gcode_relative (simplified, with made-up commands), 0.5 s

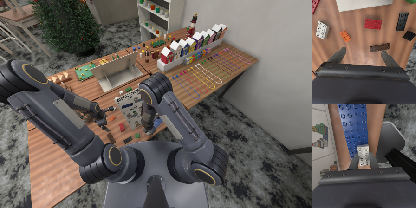R 292 51 27, 0 0 -100, -71 -70 0, 30. L 324 360 112, 0 0 -100, -92 -39 0, 110. Base. Head 0 58. Camera 40 1 835, 53 0 -85, 0 -100 0

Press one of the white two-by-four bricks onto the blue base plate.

T1 G91 G1 X0.7 Y-0.7 Z11.6 A0.0 B0.3 C-0.3 S42.2
